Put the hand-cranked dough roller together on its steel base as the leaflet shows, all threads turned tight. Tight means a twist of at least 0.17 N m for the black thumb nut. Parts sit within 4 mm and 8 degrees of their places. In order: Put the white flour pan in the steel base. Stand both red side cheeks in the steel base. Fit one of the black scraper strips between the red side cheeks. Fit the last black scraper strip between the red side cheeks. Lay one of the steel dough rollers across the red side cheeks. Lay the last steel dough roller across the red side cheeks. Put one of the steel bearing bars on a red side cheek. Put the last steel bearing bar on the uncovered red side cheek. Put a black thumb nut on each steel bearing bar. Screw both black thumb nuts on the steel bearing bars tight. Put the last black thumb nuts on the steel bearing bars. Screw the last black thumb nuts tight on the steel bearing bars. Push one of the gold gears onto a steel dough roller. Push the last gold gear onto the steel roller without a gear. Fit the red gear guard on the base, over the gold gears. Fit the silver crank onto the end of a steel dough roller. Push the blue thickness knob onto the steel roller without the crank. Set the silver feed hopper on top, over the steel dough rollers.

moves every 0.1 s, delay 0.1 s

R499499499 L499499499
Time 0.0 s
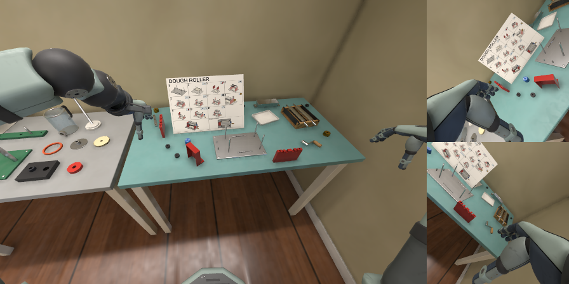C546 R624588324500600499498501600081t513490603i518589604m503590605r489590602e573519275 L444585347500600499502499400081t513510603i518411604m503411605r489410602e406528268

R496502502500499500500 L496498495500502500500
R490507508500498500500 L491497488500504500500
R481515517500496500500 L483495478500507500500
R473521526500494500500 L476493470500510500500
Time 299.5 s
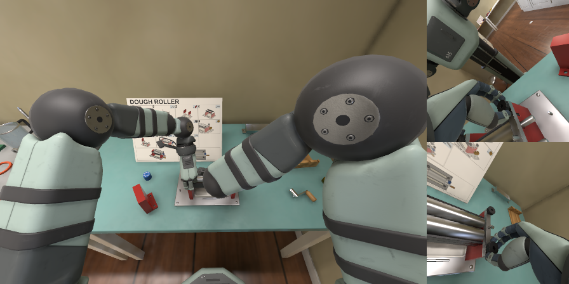C546 R519630323500600499568501573017t512525604i520555605m505553605r492536546e530526282 L477630323501600499488501599017t513476604i520446606m505446605r492465547e454539295

hold
R499499499499499500500t504518494i498490497m500494497 L500498499500497500500t500486496i499509497m500507497r500499499
R499499499499495500500t502507498i499496499m500498499 L500498499500494500500t500495499i499503499m500503499r500499500
R499499499500488500500t500499500i500501500m500501500 L500499499500488500500t501500500i500499500m500499500r500501500
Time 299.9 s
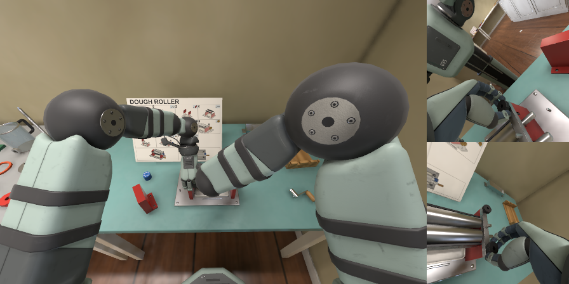C546 R520630323500600499570501571017t512524604i520554605m505553605r492536546e530526282 L477630323501600499490501599017t513476604i520446606m505446605r492464547e454539295

R499499499500479499500 L500499499501479500500t500501500r500501501
R500499499500468499500t500499500 L500499499500467499500i500499500
R500499499499459500500t500499500i500500499m500501500 L499499499500457499500t500501500i500499500m500499500
R500500498499454500500t500498500i500502500m500502500 L499499499500452500500t500502500i499498500m500498500
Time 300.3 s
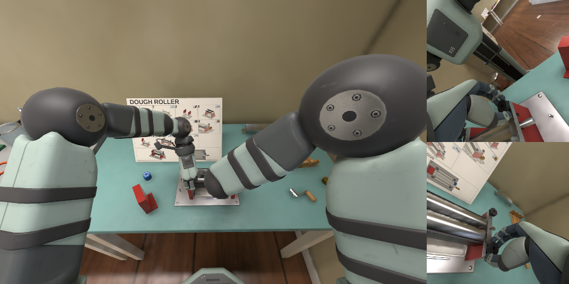C546 R519630323501600498540501592021t513522604i520556606m505555605r492536546e538523281 L477630323502600500454501589021t513478605i521443606m505444606r492465548e440538294

R500500498499452500500t499496500i500504500m500504500 L500499499500451500500t501504499i499496499m500496499
R501500498500452500500 L500500499500452500500t501503500i500497500e457497485
R501500499500454501500t500498500i500502500m500502499 L500499499500455500500i500498500m500498500
R501500499500455500500m500500499e568518503 L500499498500455500500t499500500r500501503
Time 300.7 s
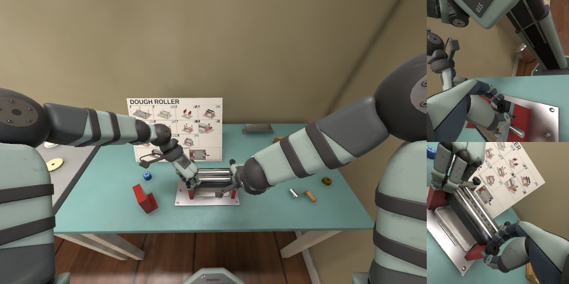C546 R519630323502600498473502596028t512519604i521560605m505559605r492536546e565524284 L477630323500600501408500539028t513481604i520440606m505440605r492465548e423536288

R501500499500453500500i500499500m501500500r500499504e545513498 L501499498500453500500t499500500m500501500r500501505
R501499499500449500500r500499505e531511498 L500499498500451500500i500501500
R500498499501445500500r500500505 L499499499500448500500r500500504
R500499500501443501500t500501500r500499505 L500499499501445500500r500500503
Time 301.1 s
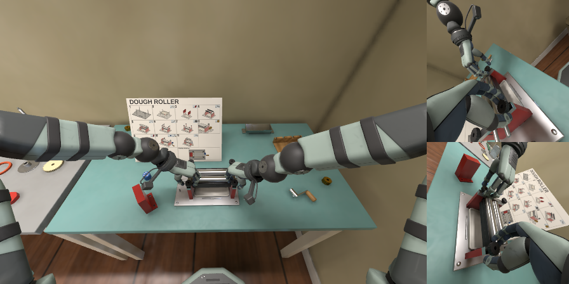C546 R519630323502600499418502557028t512519604i520559605m506559605r492535550e580530284 L476630322499600500404499472028t513481604i520440606m505441605r492466552e415532281

R500500500500446501500 L501500499501447500500
R501499500500450500500i499500500r500498503 L501499499501451500500e534483500
R501499499500453500500r500499502 L500499499500454499500r500500501e543485503
R500499499500455500500 L500499499500455499500e556486503
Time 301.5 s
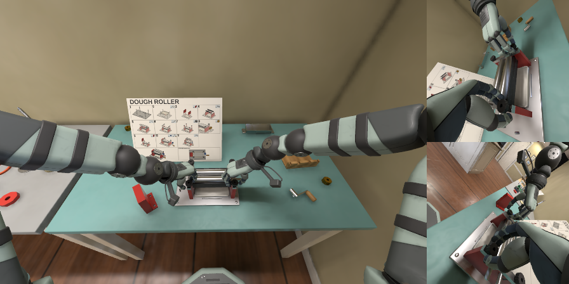C546 R519630323501600501401501486027t512520604i520559605m506559605r492534555e577534290 L476630322499600500448499415028t513481604i520441606m505441605r492466555e427525280

R499500499500455500500 L500499499500455500500
R499500499500454500500 L501499499500454500500
R500500499499451500500 L501499499500450500500
R500500499499448499500 L501500499500447500500
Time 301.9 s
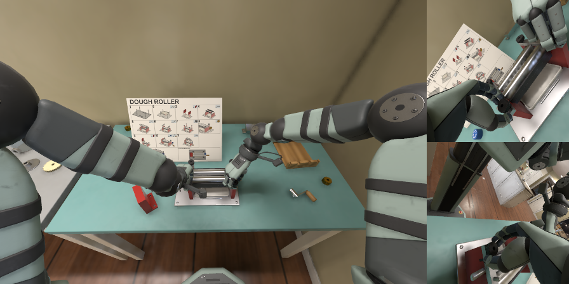C546 R519630323500600501431500428027t512520604i520559605m506559605r492534555e562537296 L476630322499600499510499400028t513481604i520441606m505441605r492466555e456521278

R499499499500445499500 L500500500501444500500e540517508
R498499499500455499500 L499500499501455500500
R498499499500477500500 L499500498501476499500e507511510
R499499498500494500500
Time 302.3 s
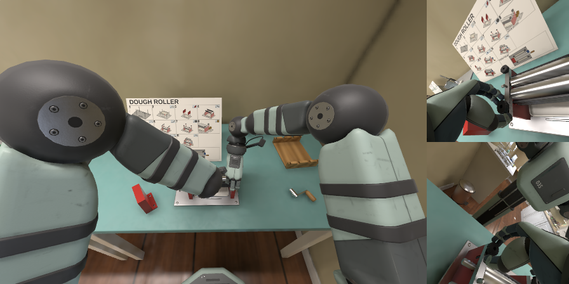C546 R519630323500600500491500400027t512520604i520559605m506559605r492534555e544538297 L477630322499600499570500429028t513481604i520441606m505441605r492466555e467526281

R501499498
hold
hold
hold
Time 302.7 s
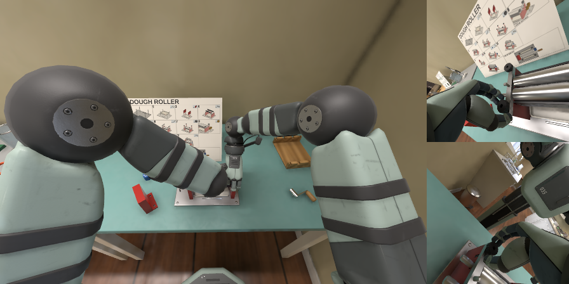C546 R519630323500600500493500400027t512520604i520559605m506559605r492534555e543538297 L477630322500600500571500430028t513481604i520441606m505441605r492466555e467527281

hold
R499500499500502500500t500502500i500498500m500499500 L499499499499502500500t500499500i500504499m501501500
R500500499500505500500t500505500i500495500m500496500 L498499499499505501500t500496500i500507499m501504500
R500500499501512500500 L498500499500512501500m500504500
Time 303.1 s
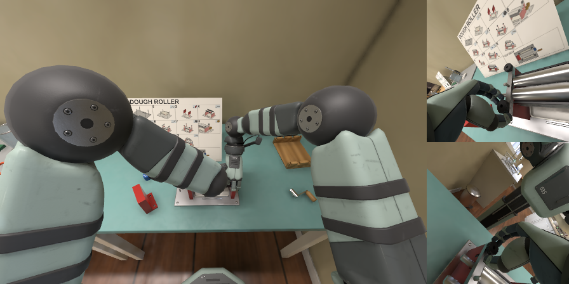C546 R519630323500600500491500400025t512520604i520558605m506559605r492534555e544539297 L477630322500600499570499429026t513480604i520442605m505441605r492466555e466526281

R500500498501520500500t500505500m500495500 L499500499500520500500t500496500i500504500m500505500
R500499499500532500500t500501500i500498500m499500500 L500500499500531499500t500495499m500502499
R500499499500541500500t502516495i499491497m499493497r500500499 L500500499500541499500t501481494i498509497m500507497r500500498
R500499499500545500500t505531486i498484494m499487493r500500497 L500499498500545500500t503470488i497515494m499512494
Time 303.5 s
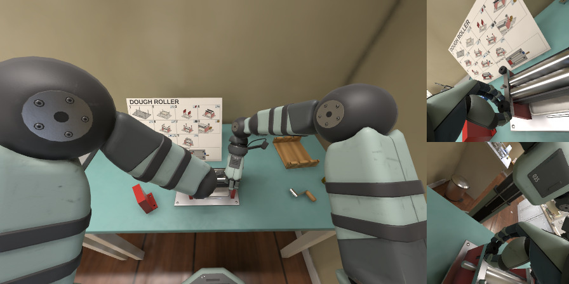C546 R519630323500600500456500410020t511523605i520556606m505556605r492534555e557538297 L476630322499600499541499409020t513478604i520445606m505446605r492466555e458523280

R499498498500545501500t506533484i497482493m499484493 L500499498500546500500t503468485i497517493m499514493r500500497
R499498498500545501500t505530486i497484494m500486494e543497488 L499499498500546500500t502474489i498515494m499512494
R499498498500545500500t506531485i497482493m500485494r500500498 L499499499501545499500m500511495r500500498
R499498498500544500500t505533484i498481493r500500498 L499499499501545500500t502476490r500500498e437516498
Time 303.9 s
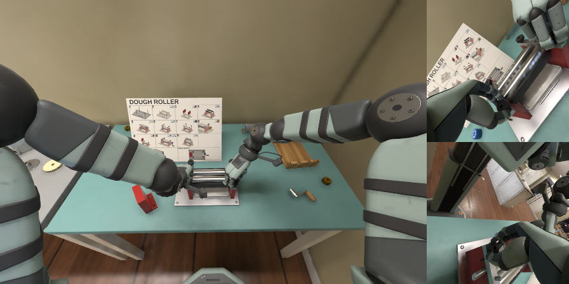C546 R519630323500600500411500455016t512526604i519555605m505554604r492534553e574536292 L476630322499600499478499403016t513475604i520446605m504446604r492466552e431525281

R499498498500547500500t505531485i498482494r500500498 L499499499500548500500t502477491i498514495m500510496r500500498e456513494
R499498498500549500500t505528488i498485495m499488495r500500498 L500499499500551501500t503476490m500511496r500500498
R499499498500553500500t505524491i497488496m500490496r500500498 L500499499500554500500t503474488i497515494m500512495r500500498
R499499499500556500500t505519493i497490497m500492497r500500498 L500499500500557499500t503472487i497516494m500513494r500500498
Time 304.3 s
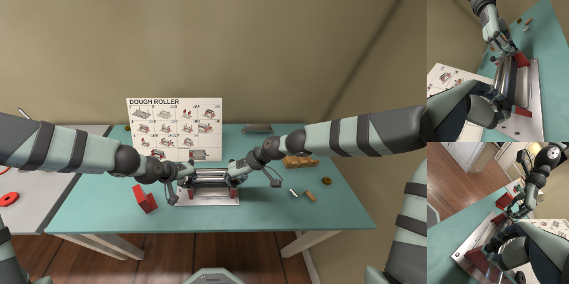C546 R519630323501600499402501522016t511525604i521554605m505554605r492534550e582532285 L476630322499600500421499439017t513475604i520446605m505446604r492466550e415531280

R499499499501554500500t505516495i498492498m500494498r500501498 L500499500501555499500r500499498
R500499499501550500500t505514496i498493498m500495498e468484499 L500499500501551500500t503473488
R500499498500547500500t504513496e457485502 L500499500501548500500m500512494r500499499
R500499499500545500500t503514496r500501499 L500499500500546500500
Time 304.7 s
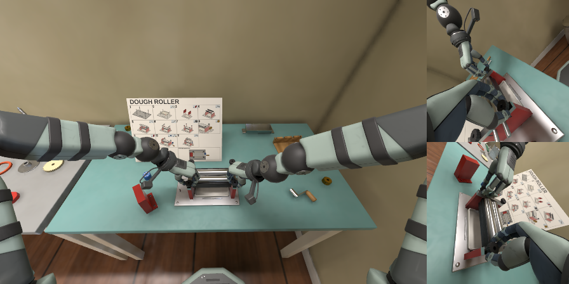C546 R519630323500600499444501583017t512525604i520555606m505554605r492535548e571525284 L477630323500600500401500510016t513475604i520445605m505446604r492465548e420536287

R499499499500544499500t503516495i499490497m500493497e430486498 L500499499500544500500
R499499498500546499500t503521493i498488496m500491497 L500499499501546501500t502474489i498516494m500511495r500499499
R499499499500550500500t503522491i498487495m500491496r499501499 L501499499501549501500
R500499499500554500500t504522492 L501498499500553501500t501482494i498512496m500509497
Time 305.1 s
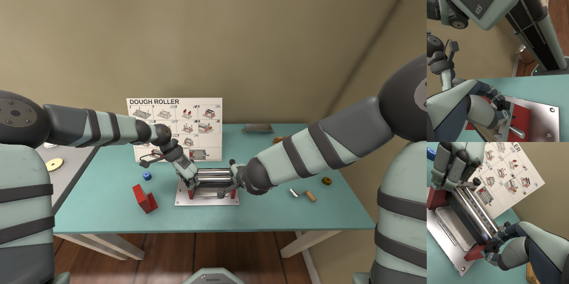C546 R520630323500600498505502600017t512525604i520555606m505555605r492535547e543521281 L477630323501600500428501569017t513475604i520445605m505446604r492464547e435538293

R500498499500557499500i498488496e454514501 L501498498500555501500t501479492i498513495m499510496
R499498499500548499500t504523491i498487496m499490496e475518511 L501498498500547500500t501483494i498511496m499508496
R500498499501527500500 L501498499500525500500t502483494
Lm500508497
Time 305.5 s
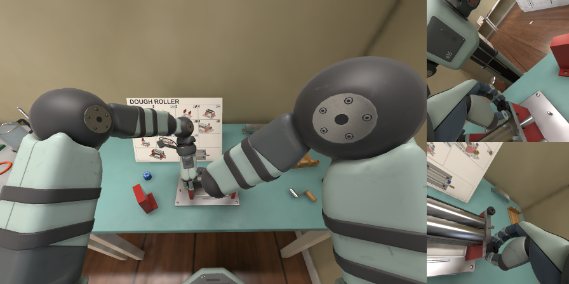C546 R519630323500600498565501576017t512525604i520554605m506554605r491536546e531526282 L477630323501600499484501599017t512475604i521446605m505446605r492464547e452539295

Rt505522491i498488496m500491496 L500498498501501500500t502480493i497513496m500509497
Rt505521492 Lt502479492i497514495m500510496
Rt505520493i498489496 Lt502478491
Rt504520493m500492497 Lt502476491i498516495m500512495
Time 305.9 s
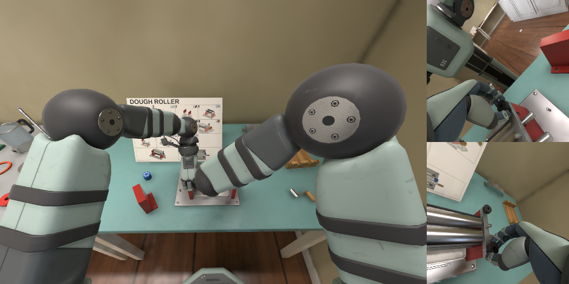C546 R519630323500600499571501571017t512525604i521554606m505554605r491536546e530527283 L477630323501600500491500600017t512475604i519446605m505446605r492464547e454539295

hold
hold
L501498498t502477492i498514495m500510496
Lt502479493i498513496m500509497
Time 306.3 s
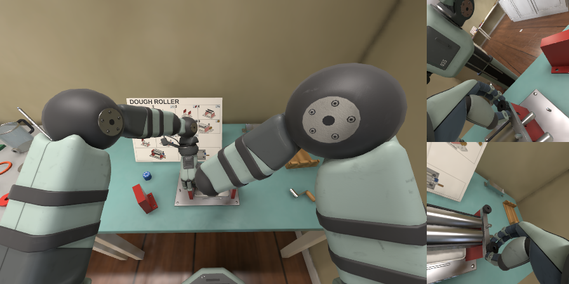C546 R519630323500600499570501571017t512525604i521554605m505554605r491536546e530527283 L477630322501600500491500600017t512476604i520446605m505447605r492464547e454539295

Lt502481493i498512496m500508497
Lt501482494i498511496m500507497
Lt501484495
Rt503516495i498491498m500494498 Lt501487496i499508497m500505498
R500498499500498500500t501506498i499497499m500497499 L501498499500498500500t500495499i500503499m500502499
R500499499500496500500t500499500i500501500m500501500 L501498499500496500500t500499500i500499500m500499500
R500499499500489500500 L500498499500489500500t500501500
R500499499500481500500i500501500m500501500 L500498499500481500500i499499500m500499500
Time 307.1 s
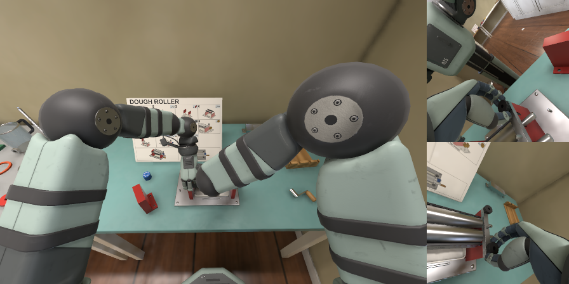C546 R519630323500600499565501576020t512523605i521556606m505556605r491536546e531526282 L477630322501600500483500599020t512478605i520445605m505445605r492464547e451539295

R500499499500469500500t500500499m500501500 L500499499500469500500t500501500m500499500
R501499498500460500500t500498500i500503500m500503500 L500500499500460500500t500502500i500498500m500497500
R501499498500454500500t500497500i500503500m500504500 L499500499500454500500t500504500i500496500m500497500
R501499498500453500500t500497500e561500509 L500499499500453500500i500497500
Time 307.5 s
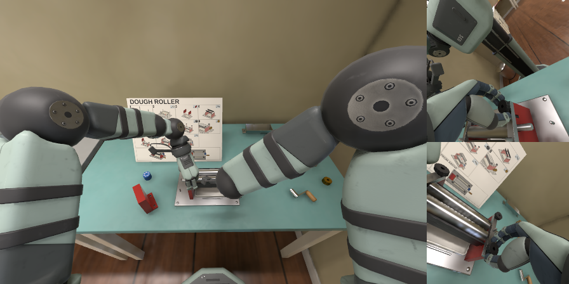C546 R519630323501600498518501598025t513521604i520558606m505558605r491536546e544522282 L477630323501600500436500577025t512480605i520442606m505443605r492464547e436538294

R501499499500453500500m500501500r500499504 L501499499500454500500t500501500r500501503
R502500499500455500500t500499500 L501499499500455500500m500499500r500501504e462497485
R502500499500455500500r501499504e569519502 L500499498500455500500r500501505
R501500498500452500500r501499505e549514496 L499499498500453500500r500501505
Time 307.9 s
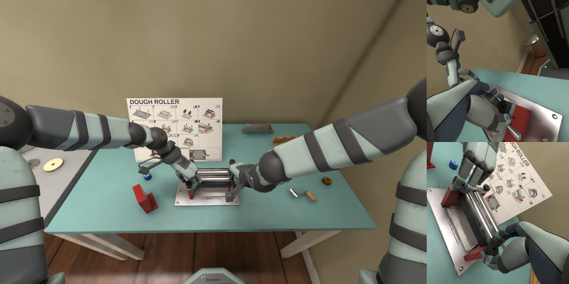C546 R519630323501600498454502589028t512519604i520559606m505560605r491535550e572527285 L477630322500600500402500521028t512481605i520441606m505441605r492465550e420536287

R499500499500448500500e534513497 L499499498500450500500r500501504
R499499500501445500500r500499504 L499499498500446500500r500501503
R500499499500443500500 L500500499500444500500
R501499500500445501500 L501499500501446500500r500500501
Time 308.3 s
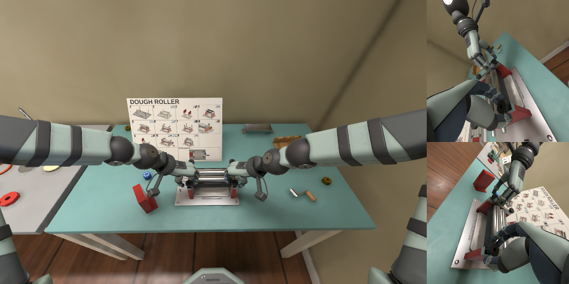C546 R519630323501600500406501533028t512519604i520559606m505560605r492534555e583532285 L477630322499600499414499448028t512481605i520441606m505441605r492466555e415532281

R501499500500449501500 L500499500501450500500e531482499
R500500499500453500500 L500499499501453500500
R499500499500455500500 L500499498500454499500e555485504
R499500499500455500500 L500499498500455499500
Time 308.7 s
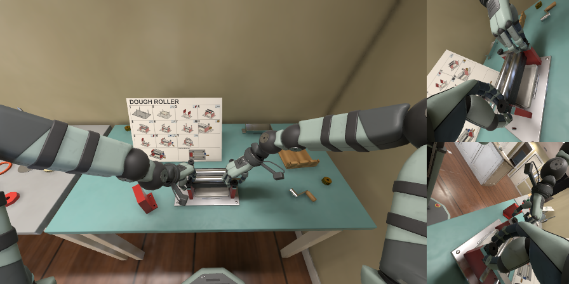C546 R519630323500600500407500464028t512519604i520559606m505559605r492534555e575536292 L476630322499600500467499406028t512481605i520441606m505441605r492466555e432524280

R500500499500454500500 L500500499500454500500
R500499499500452499500 L500500500500451500500
R500500499500450499500 L501499500500448500500
R498500499500447500500 L500499499500446500500e547513501
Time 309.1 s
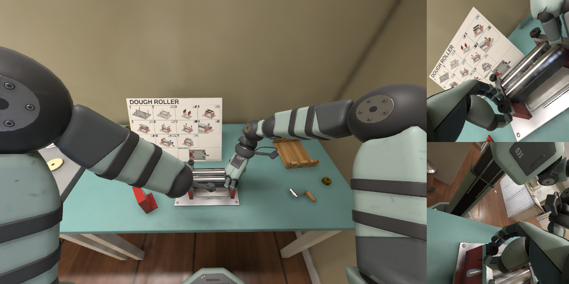C546 R519630323500600500450500413028t512519604i520559606m505559605r492534555e557538297 L476630322499600499533499406028t512481605i520441606m505441605r492466555e459522278

R498500498500452500500 L499500499501451500500e530517509
R498499499500473500500 L499500499501472500500
L499500499500490500500
hold
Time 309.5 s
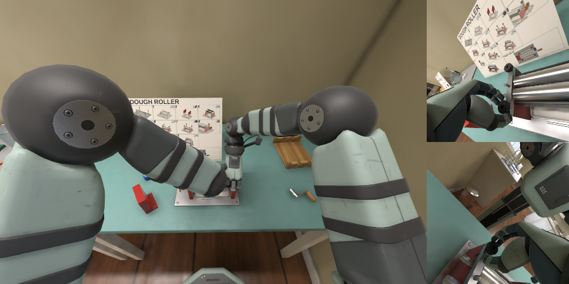C546 R519630323499600499492499400028t512519604i520559606m505559605r492534555e544539297 L477630322499600499572500430028t512481605i520441606m505441605r492466555e468526280

hold
hold
hold
hold
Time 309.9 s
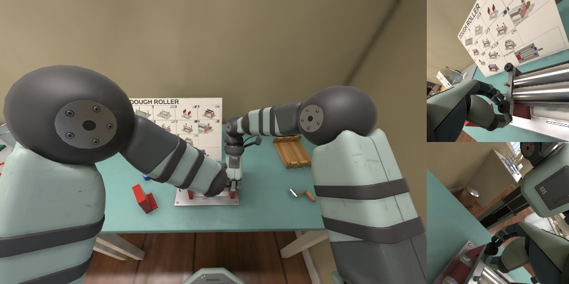C546 R519630323499600500492500400028t512519604i520559606m505559605r492534555e544539297 L476630322499600499572500430028t512481605i520441606m505441605r492466555e468526281

hold
L499500499
hold
L499500499
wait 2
R500500499501501499500t500501500i499498500m500499500 L500500499500502500500t500498500i500502500m500501500
R501500498501504499500t500505500i499494500m500495500 L501500498500505500500t500495500i500505500m500504500
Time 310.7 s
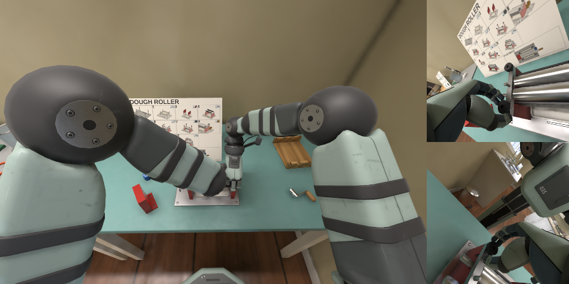C546 R519630323499600500492500400028t512519604i520559606m505559605r492534555e544539297 L476630322499600499571500430028t512481605i520441606m505441605r492466555e467526281

R500499498500511500500i500494500m500495500 L500499498500512500500t500495500i500506500m500505500
R500499499500520500500t500505500i500495500m500495500 L500499499501520500500t500495500i500506500m500505500
R500499499500531500500t500501500i500497499m500499500 L500499499500532500500t501494499i500504499m500502499
R500499499500541500500t502515496i498490497m500493497r500500499 L500499499500541500500t502483494i499509497m500506497r500500498
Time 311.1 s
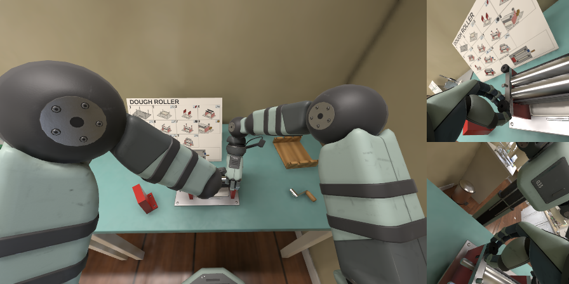C546 R519630323500600500471500404020t512523605i520555606m505555606r492534555e552538297 L476630322499600499554500416020t512478605i520445606m505446605r492466555e463524280

R500499499500546501500t504529488i497484494m499486493r500500497 L499500498500545500500t503473489i498513495m500511495
R500499499500546501500t505535482i497481492m499483491 L499499498500546499500t502477491m500510496r500500497
R499498499500545500500t504527488i498484494m499487494e542497487 L499499499500545500500t502477491i498514495m500511495e426508508
R499498499500543500500t504521492i498487495m500490496r500500498 L499499499501544500500m499512495r500500498
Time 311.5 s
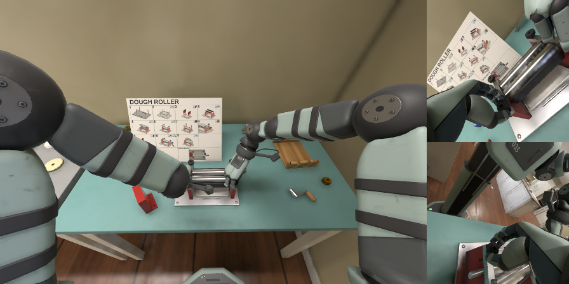C546 R519630323500600500419500441016t512525604i521554605m505554605r492534553e570537294 L476630322499600499493499400017t513475604i520445605m505446605r492466553e439523281

R499498498501543500500t504519493i497489496m500491496r500500498 L499499499501544500500t502478492m499511496r500500498e438515498
R499498498501546500500t504518494m500492497r500500498 L500499499500546500500t502479492i497512496r500500498e459510494
R500498498500550500500t503516495i498491497m500493498r500500498 L500499499500550501500t502477491i497513496r500500498
R500499498500553501500t503518494i498490497m500493497r500500498 L500499499500555500500t502476490i497514495m500511495r500500498
